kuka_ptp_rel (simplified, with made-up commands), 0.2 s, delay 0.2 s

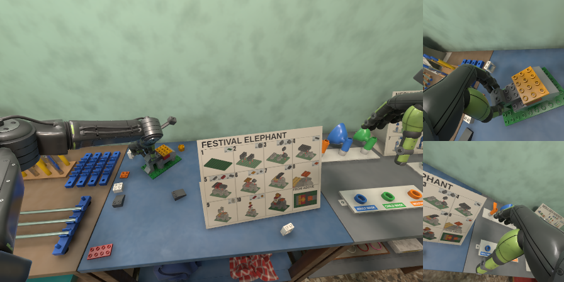R joints 91 67 -56 114 -101 96 -138, 452 -308 355, -1 0 -100, 100 1 -1, 96, tips 15 -12 123, 21 106 124, 4 106 125, -13 107 122, -28 104 102. L joints 94 46 -114 88 56 -80 113, 562 356 85, 2 0 -100, -48 -88 -1, 30, tips 15 -23 124, 24 -67 126, 7 -68 125, -11 -43 56, -22 -41 51. Torso joints 399. Base. Camera 106 14 597, 75 13 -65, 17 -99 0

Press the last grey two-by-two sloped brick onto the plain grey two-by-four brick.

L: GRIP(42.1)
L: SET_ring({ring_x 0.0, ring_y 0.3, ring_z 2.4})
L: SET_little({little_x 0.4, little_y 2.0, little_z 4.8})
